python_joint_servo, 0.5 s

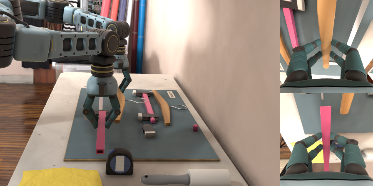R joints 98 110 -108 136 -100 84 -128, 289 -396 116, 1 0 -100, 90 -43 1, 14, tips 19 -16 130, 19 15 131, -19 15 131, -19 -16 131. L joints 84 -4 -96 62 -91 81 -132, 486 -85 98, -1 -3 -100, -95 31 0, 21, tips 19 18 131, 19 -19 131, -19 -17 131, -19 16 131. Torso joints 641. Base. Camera -71 -1202 491, 48 82 -31, 87 -49 5
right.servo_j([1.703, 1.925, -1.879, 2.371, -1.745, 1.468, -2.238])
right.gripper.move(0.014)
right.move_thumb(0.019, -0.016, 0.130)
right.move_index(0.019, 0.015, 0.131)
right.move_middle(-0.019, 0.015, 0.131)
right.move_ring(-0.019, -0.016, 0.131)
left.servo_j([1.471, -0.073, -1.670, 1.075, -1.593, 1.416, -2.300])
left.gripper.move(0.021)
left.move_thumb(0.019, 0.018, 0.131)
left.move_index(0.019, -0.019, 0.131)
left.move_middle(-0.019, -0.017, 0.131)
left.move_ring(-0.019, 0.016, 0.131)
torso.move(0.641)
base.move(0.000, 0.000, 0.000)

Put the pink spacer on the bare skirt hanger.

right.servo_j([1.663, 1.903, -1.920, 2.370, -1.789, 1.406, -2.223])
right.gripper.move(0.000)
right.move_thumb(0.019, -0.005, 0.126)
right.move_index(0.019, -0.004, 0.122)
right.move_middle(-0.019, -0.006, 0.122)
right.move_ring(-0.019, 0.005, 0.122)
left.servo_j([1.470, -0.067, -1.666, 1.081, -1.589, 1.414, -2.302])
left.gripper.move(0.006)
left.move_thumb(0.019, -0.009, 0.118)
left.move_index(0.019, 0.022, 0.104)
left.move_middle(-0.019, 0.022, 0.104)
left.move_ring(-0.019, -0.023, 0.104)
